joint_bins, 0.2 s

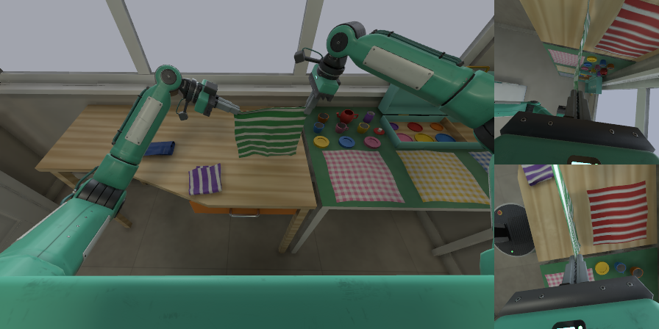R joints 88 40 -82 86 96 -87 -43, 666 -199 997, 1 21 -98, 100 -1 1, 2. L joints 49 20 -31 85 92 -80 130, 665 38 998, 0 -88 -47, 100 1 -1, 2. Torso joints 612. Base. Head 0 52. Camera 132 -1 1395, 61 0 -79, 0 -100 0

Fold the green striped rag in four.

126 131 128 134 127 130 131 11 124 129 128 133 128 129 128 4 128 128 128 128 128 128
